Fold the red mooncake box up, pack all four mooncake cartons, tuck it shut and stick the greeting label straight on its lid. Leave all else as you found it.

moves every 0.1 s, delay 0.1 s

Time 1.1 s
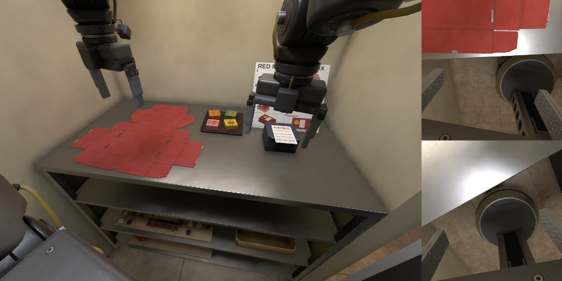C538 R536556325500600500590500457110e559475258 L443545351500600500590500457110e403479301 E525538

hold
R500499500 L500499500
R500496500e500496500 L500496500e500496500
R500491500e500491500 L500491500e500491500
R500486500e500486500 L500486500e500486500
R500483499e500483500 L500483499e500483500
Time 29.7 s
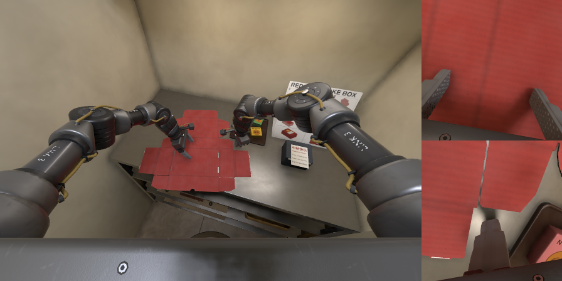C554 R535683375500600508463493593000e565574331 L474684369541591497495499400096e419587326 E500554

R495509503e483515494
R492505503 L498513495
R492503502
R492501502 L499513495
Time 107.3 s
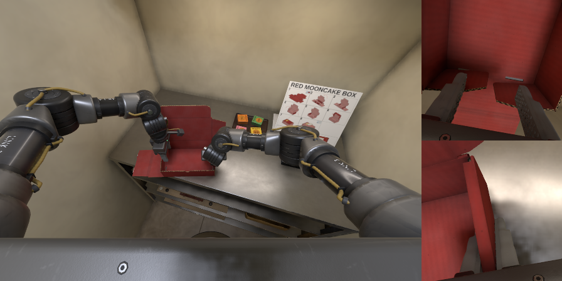C554 R503683359500587549600500501009e564601320 L449667352500600500498500400060e401572326 E500554

R500527498
R500529498
R499502503500500500500
hold
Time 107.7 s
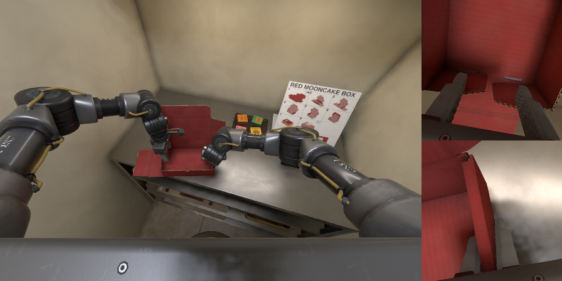C554 R503684360499588548600500501009e564601321 L449667352500600500498500400060e401572327 E500554

hold
R501503501
hold
L500499499500500500460
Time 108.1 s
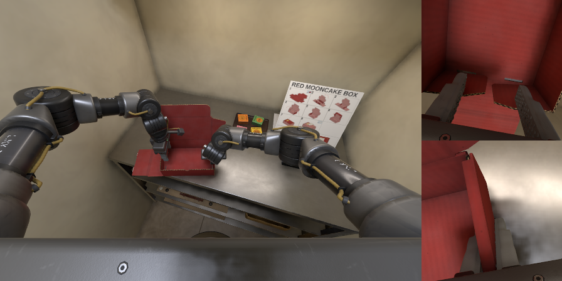C554 R503683358499589546600500502009e565601319 L449667351500600500498500400060e402571324 E500554

R503502505503499500500 L499492501500496499460
R504501512505498500500 L497481502500491498460
R508500520507497500500e508491505 L496479506500485497460
R510501524506497500500e507489506 L496487509499482497462
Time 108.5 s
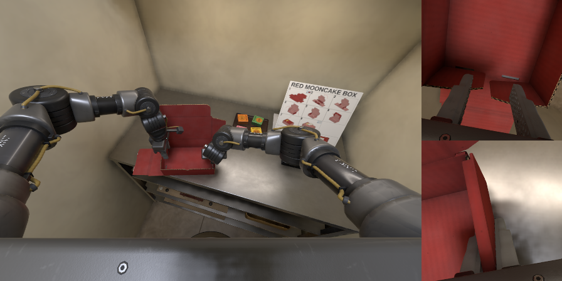C554 R504683360499588548600500502009e565600319 L449663352502600500503500400039e400570325 E500554

R512502527504497500500 L497494514499480496500
R512503528502497500500 L497498515499480496500
R511503528502497500500 L495499516499480496500
R510503526503497500500 L494500514499480497500
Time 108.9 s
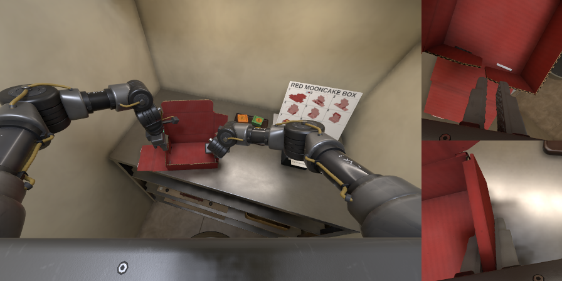C554 R507682370497587550600500506009e567596322 L447659356506600500527499404006e397569324 E500554

R509502523503497500500 L491501512500479498500
R509502521503497500500 L488502511500479500500
R509503520 L485504510499479501500
R508503518502498500500 L483505511499480501500
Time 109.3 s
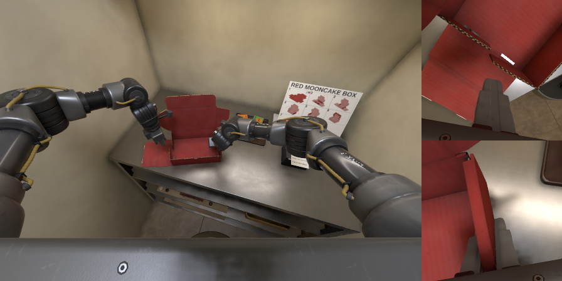C554 R510682378495587550600500510009e568594323 L444660361509600502552497415000e395571323 E500554

R507503517e500496502 L481506510499480502500
R507502516503498500500e500496502 L480506509499480502500
R507502517503498500500 L481506509499479502500
R507503516 L481506509499479502500
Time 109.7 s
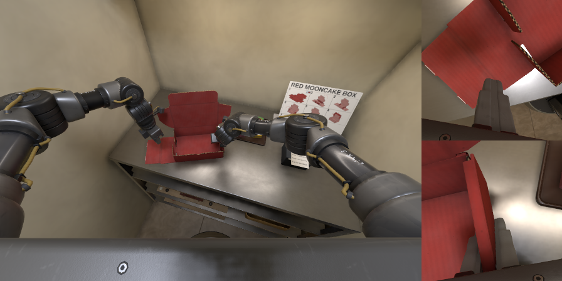C554 R513682384494587550599500511009e567592324 L437661364506600502573497432000e394572322 E500554

R506503516502498500500 L482506509499480502500
R506503515502498500500 L481506509498480502500
R506503515502498500500 L481508509498480502500
R506503515502498500500 L480509509499479503500
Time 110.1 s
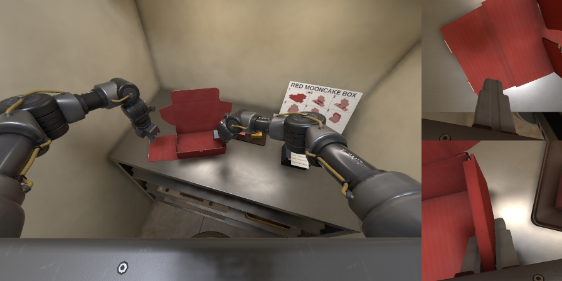C554 R515682389493586550599500514009e566591325 L430664368503600502589498454000e394574321 E500554

R505504514 L480515508500480502500
R505505513503498500500 L479521508501480502500
R504507509 L480532507501482501500
R503508507 L481539505502485501500e506519496
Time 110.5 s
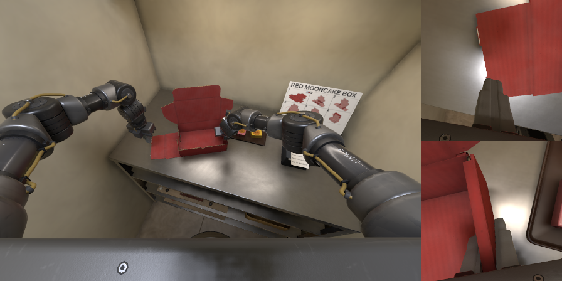C554 R516683394492587549599500516009e564591325 L422669371501600501598500480000e395577321 E500554

R501509504 L488532503502491501500
R501508503 L494516502
hold
hold
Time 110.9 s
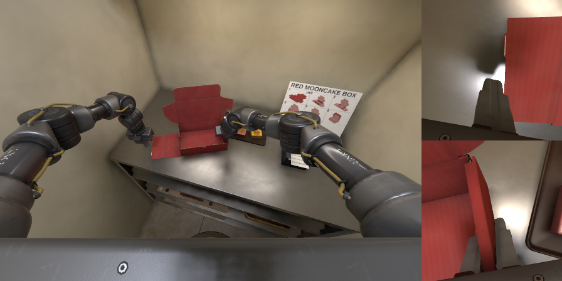C554 R517683395492587549599500516009e563591325 L417680372499600503600501494000e397582320 E500554

hold
hold
hold
L502501501
hold
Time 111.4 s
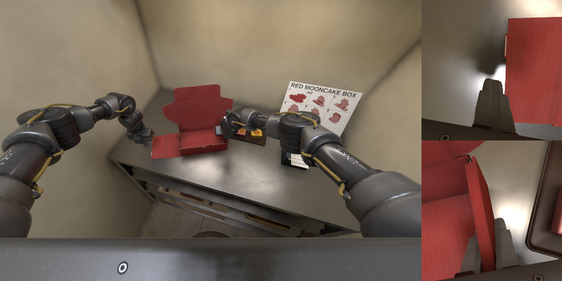C554 R517683395492587549599500516009e563591325 L416680372499600504600501494000e397582320 E500554

hold
hold
L499510504500501500500
L498519507500502500500
L500519506
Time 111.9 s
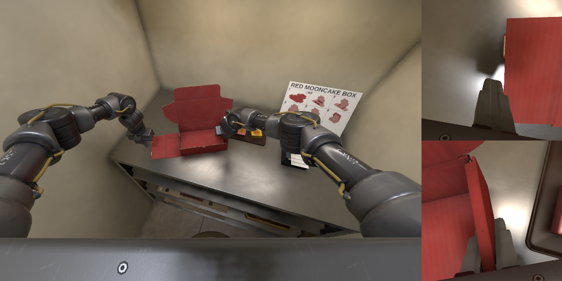C554 R517683396492587549599500516009e563591325 L417681372499600504600501494000e398583320 E500554

L504511505
L506505502
L506503501
L505501502
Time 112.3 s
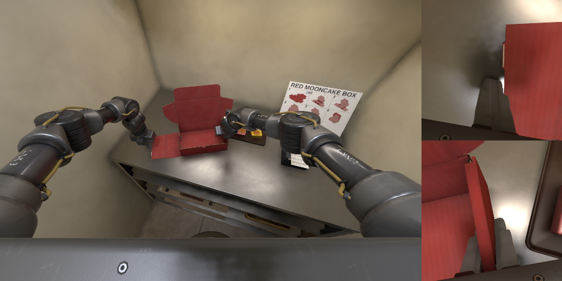C554 R517683395492587549599500516009e563591325 L417686374499600504600501492000e403586321 E500554

L505501502
hold
L504501502
hold
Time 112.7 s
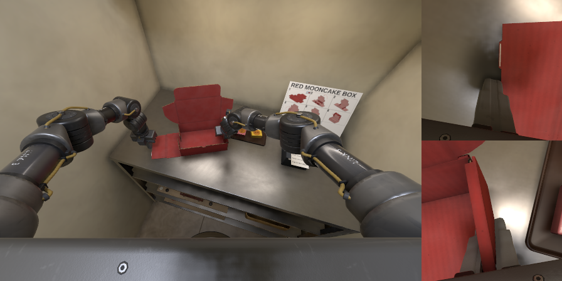C554 R517683396492587549599500516009e563591325 L418686374499600503600502493000e404586322 E500554

hold
L505501502
L506500502
L506500502502501499500
L506499502505501499500
L505498501508501500500
L504497501511500501500
